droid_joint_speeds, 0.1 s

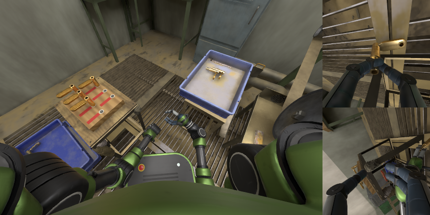R joints 8 -24 110 116 -56 91, 449 -72 462, 52 79 -32, -45 -6 -89, 40, tips 0 -29 146, 12 28 146, -12 28 146. L joints -32 2 70 -28 -92 -12, 442 92 153, 41 3 -91, -51 83 -20, 0, tips 0 11 144, 12 7 140, -12 -15 146. Torso joints 147. Base. Head -4 58. Camera 100 -5 1139, 53 -4 -85, -7 -100 0

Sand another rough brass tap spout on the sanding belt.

[0.00, 0.00, 0.00, 0.00, 0.00, 0.00, 0.68, 0.000, 0.000, 0.000, 0.000, 0.000, 0.000, 0.000, 0.000, 0.000, 0.00, 0.00, 0.00, 0.00, 0.00, 0.00, 1.00, 0.000, 0.000, 0.000, 0.000, 0.000, 0.000, 0.000, 0.000, 0.000, 0.000, 0.000, 0.000, 0.00, 0.00, 0.00]
